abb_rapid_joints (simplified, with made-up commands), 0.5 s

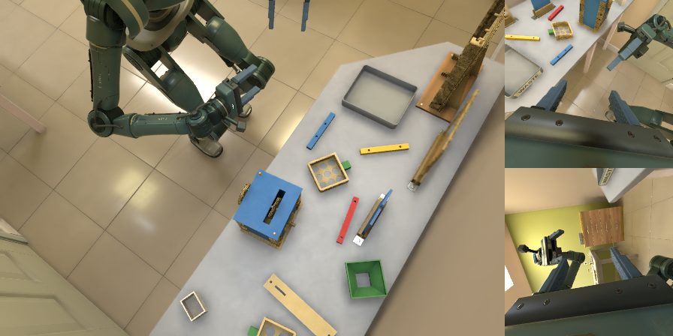R joints 4 44 -15 113 -62 55 12, 396 -116 136, 19 97 -13, 8 -14 -99, 78. L joints 48 36 -39 126 -110 81 3, 414 40 212, 28 -65 -71, -92 -40 0, 79. Torso joints 333. Base. Camera 821 -575 1045, -28 23 -93, 83 55 -11
T_ROB_R: MoveAbsJ [3.6,43.9,-14.6,113.2,-62.3,54.9,12.0], v10, fine, tool0;
T_ROB_R: g_MoveTo 78.0;
T_ROB_L: MoveAbsJ [48.4,35.6,-39.3,126.4,-109.5,81.3,2.9], v10, fine, tool0;
T_ROB_L: g_MoveTo 79.0;
Set_torso [332.5];
Set_base [0.0,0.0,0.0];

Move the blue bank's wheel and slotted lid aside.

T_ROB_R: MoveAbsJ [3.6,43.8,-14.6,113.1,-62.2,55.0,11.9], v300, fine, tool0;
T_ROB_L: MoveAbsJ [48.5,35.5,-39.4,126.3,-109.5,81.3,2.8], v300, fine, tool0;
Set_base [63.9,-71.1,-4.9];
